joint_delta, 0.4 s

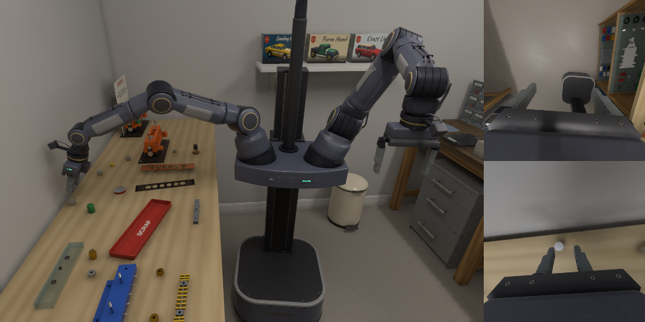R joints 55 51 -33 48 19 46 5, 284 -839 81, 5 -36 -93, -99 -14 0, 38. L joints -7 23 0 78 -20 83 10, 495 236 321, 0 0 -100, 0 -100 0, 110. Torso joints 574. Base. Camera 1193 -133 697, -88 -6 -47, -7 100 1

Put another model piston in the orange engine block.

R501519506463498510497500 B500500500
